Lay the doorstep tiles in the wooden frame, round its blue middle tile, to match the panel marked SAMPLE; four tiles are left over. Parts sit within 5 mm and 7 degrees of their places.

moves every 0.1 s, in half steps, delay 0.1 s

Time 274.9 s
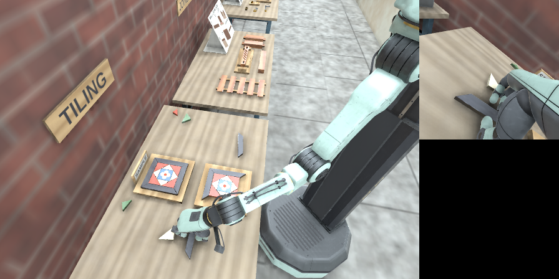C547 R486722334500600500402500521018t522531629i523582630m508552589r487548580e590668378

hold
Rt500502500i500499500
Rt500505500i500495500
hold
Ri501495500
Ri501495500
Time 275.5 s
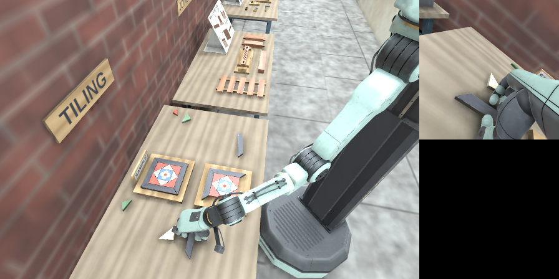C547 R486722334499600500402499521012t522534629i523579630m508552589r487548580e590668378

Rt500501500
Rt500502500i500495500
Rt500503500i500495500
Rt500500499i500499499
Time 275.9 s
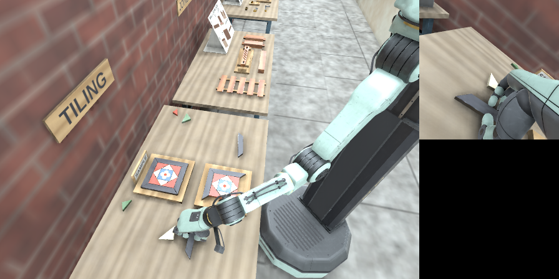C547 R486722334499600500402499521008t522536629i524574631m508552589r487548580e590668378

Rt501505497i501495497m500500498r500500498
Rt501510495i502491495m500500496r500500496
Rt501511495i502489495
Rt501512495i502488495m500500496r500500496
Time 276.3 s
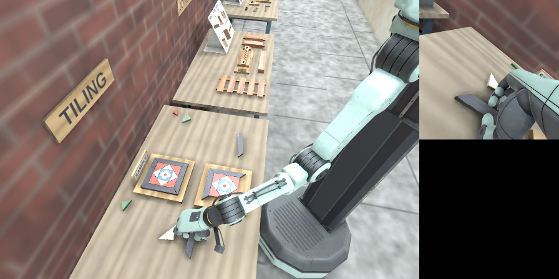C547 R486722334500600500402500521008t522536629i524574630m508552586r487548577e590668378

Rm500500496r500500497
Rm500500496r500500497
Rm500500496r500501497
hold
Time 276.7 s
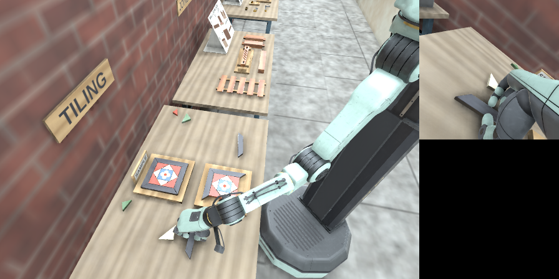C547 R486722334499600500402499521008t522536629i524573631m508552582r487548573e590668378

R500498500m500500496r500501497
R500484500
R504466502m500501497r500501497
R519450518
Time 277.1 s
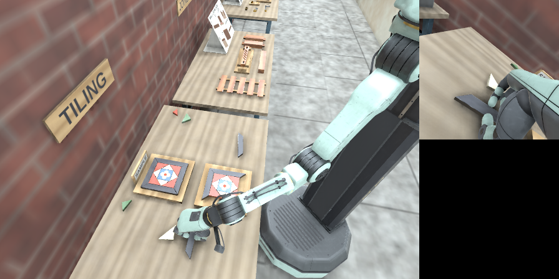C547 R486719334499600500402499521008t522536629i524573631m508553577r487550570e590668378

R537446535
R560460555i502488494r500501499
R576476571500502498500
R584492579
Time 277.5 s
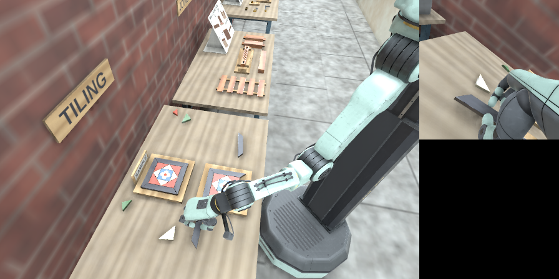C547 R496710344499600500402499521008t522536629i524573631m508553576r487551568e601676386

R586498580500502498500
R588502580
R586502580
R586504580502502498500
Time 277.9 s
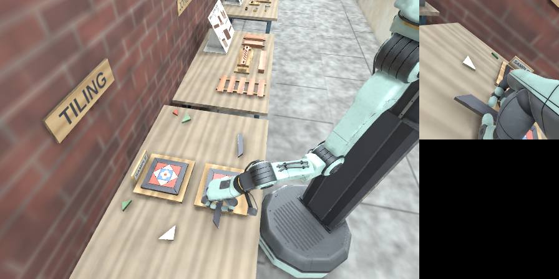C547 R513709359499600499402499522008t522536629i524573631m508553576r487551567e615682395

R584506579
R572510568
R558514553500502498500
R539518535
